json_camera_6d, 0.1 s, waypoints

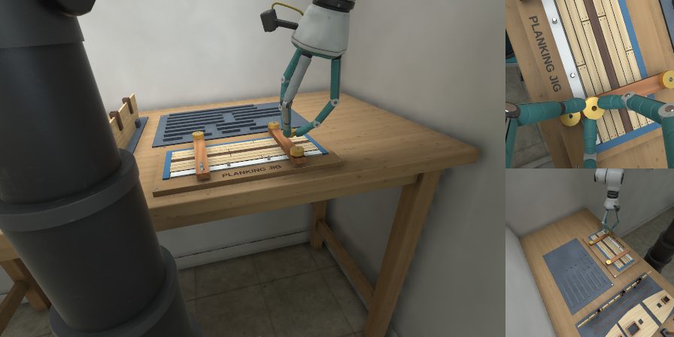R 73 -74 489, -18 75 64, 56 -45 69, 16, tips 0 -12 198, 14 9 199, -12 8 198. Base. Camera 1070, -6 -87 -49
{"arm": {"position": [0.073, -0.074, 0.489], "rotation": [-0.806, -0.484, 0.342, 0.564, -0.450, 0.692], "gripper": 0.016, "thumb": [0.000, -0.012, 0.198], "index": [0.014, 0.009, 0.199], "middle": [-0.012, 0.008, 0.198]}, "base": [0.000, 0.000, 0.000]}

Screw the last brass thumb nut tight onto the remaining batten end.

{"arm": {"position": [0.008, -0.059, 0.469], "rotation": [-0.960, -0.226, -0.166, -0.022, -0.530, 0.848], "gripper": 0.001, "thumb": [0.000, -0.005, 0.196], "index": [-0.002, 0.002, 0.193], "middle": [0.002, 0.000, 0.193]}, "base": [0.000, 0.000, 0.000]}
